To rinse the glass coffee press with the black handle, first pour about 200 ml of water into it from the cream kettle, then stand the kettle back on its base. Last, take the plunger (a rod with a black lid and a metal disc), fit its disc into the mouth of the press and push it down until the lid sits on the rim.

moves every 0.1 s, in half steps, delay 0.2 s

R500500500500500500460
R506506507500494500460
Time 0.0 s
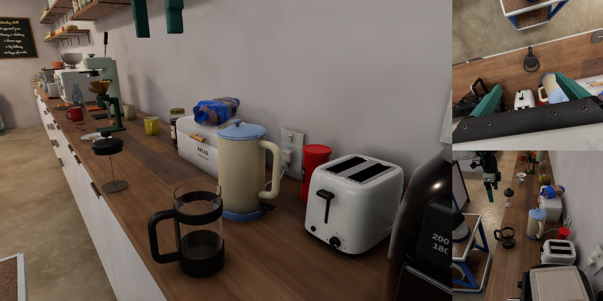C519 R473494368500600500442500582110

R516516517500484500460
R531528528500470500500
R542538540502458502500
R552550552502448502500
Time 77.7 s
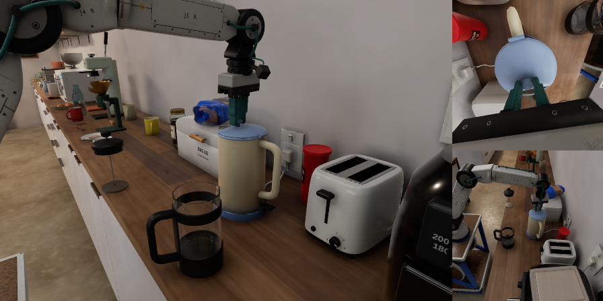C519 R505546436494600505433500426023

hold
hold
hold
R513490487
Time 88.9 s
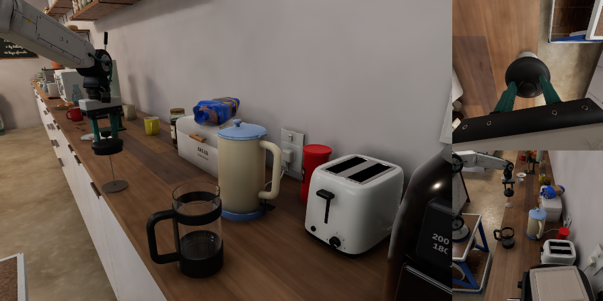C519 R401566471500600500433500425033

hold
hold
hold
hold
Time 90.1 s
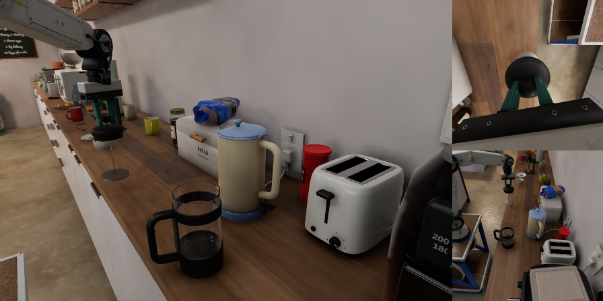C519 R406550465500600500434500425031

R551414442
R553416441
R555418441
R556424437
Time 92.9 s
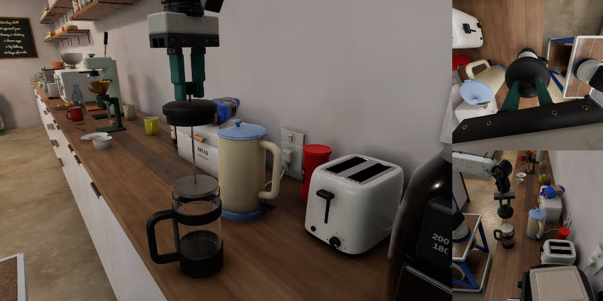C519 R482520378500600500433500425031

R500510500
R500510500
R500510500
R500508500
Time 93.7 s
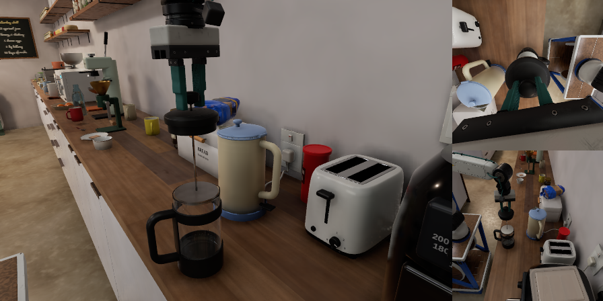C519 R482524379500600500433500425031

R500516500
R500536500
R500550500
R498554498
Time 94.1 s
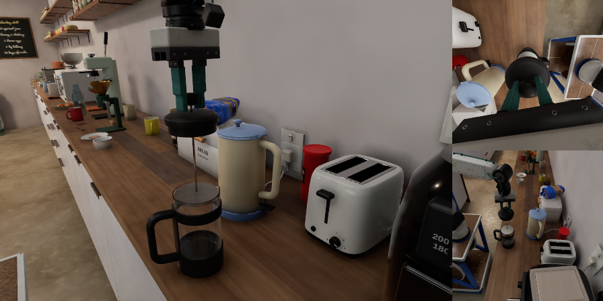C519 R482526379500600500433500425031

R498556498
R500554500
R500554500
R500556500
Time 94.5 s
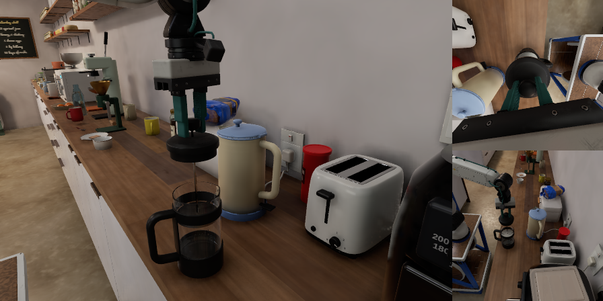C519 R482538379500600500433500425031

R500552500
R500548500
R498536500
R498526500
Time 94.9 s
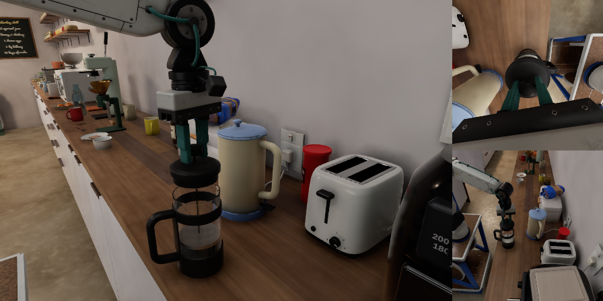C519 R482550379500600500433500425031

R500520500
R500522500
R500520498
R500516500
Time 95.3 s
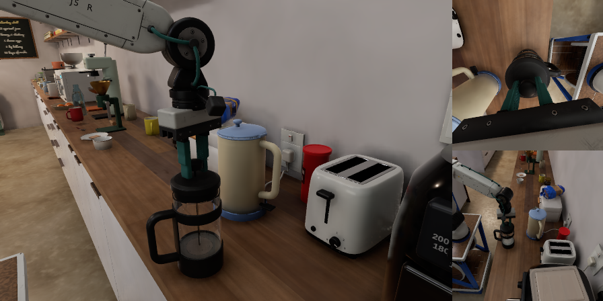C519 R482557379500600500433500425031

R500510500
hold
hold
R500500500
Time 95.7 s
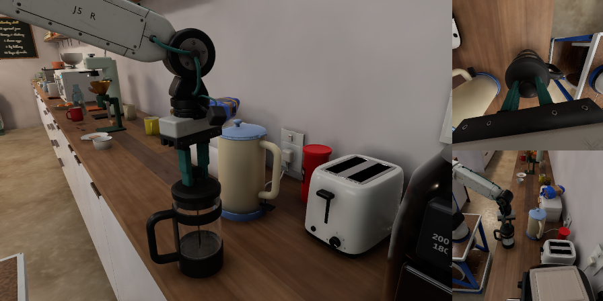C519 R482560379500600500433500425031

hold
hold
hold
hold
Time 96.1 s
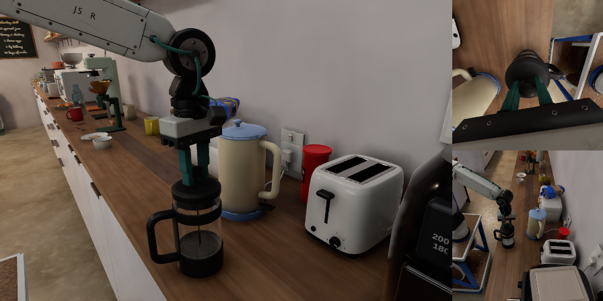C519 R482560379500600500433500425031

hold
hold
hold
R500500500500500500539
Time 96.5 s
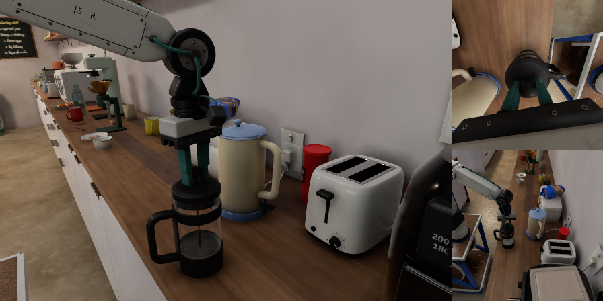C519 R482560379500600500433500425031

hold
hold
hold
hold
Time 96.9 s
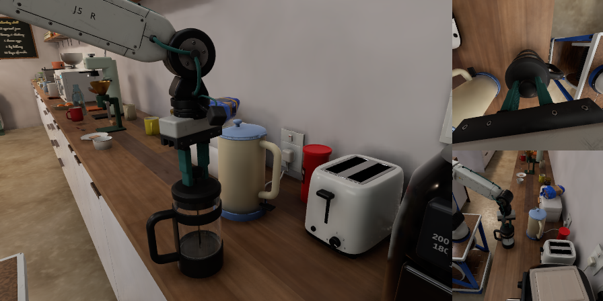C519 R482560379500600500433500425042

hold
hold
hold
R500484500
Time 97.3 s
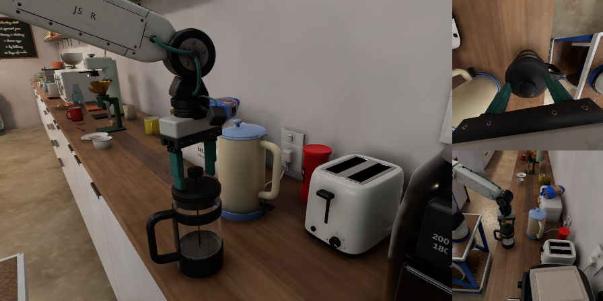C519 R482560379500600500433500425070

R498466500
R498446500
R500432500
R500426498
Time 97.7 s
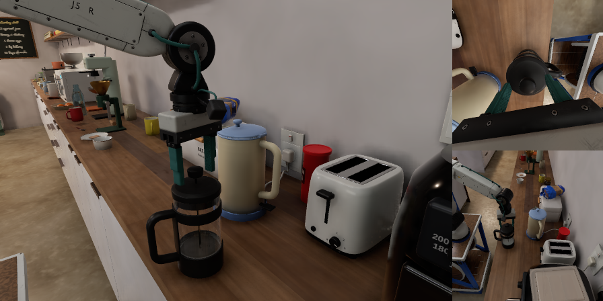C519 R482556379500600500433500425070

R500430498
R500446500
R500464502
R500482500
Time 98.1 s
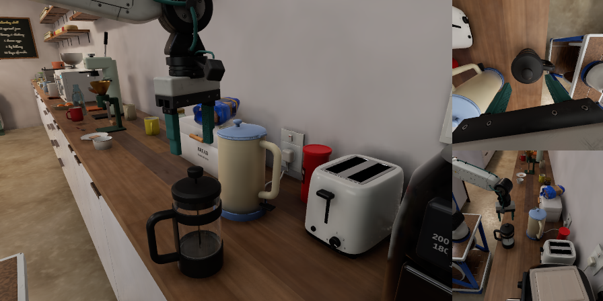C519 R482541378500600500433500425070

hold
hold
hold
hold
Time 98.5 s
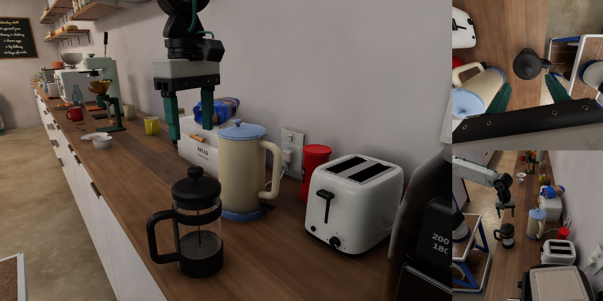C519 R482536378500600500433500425070

hold
hold
hold
hold
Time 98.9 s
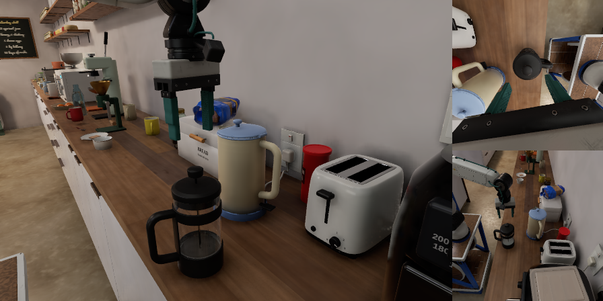C519 R482536378500600500433500425070

hold
hold
hold
hold
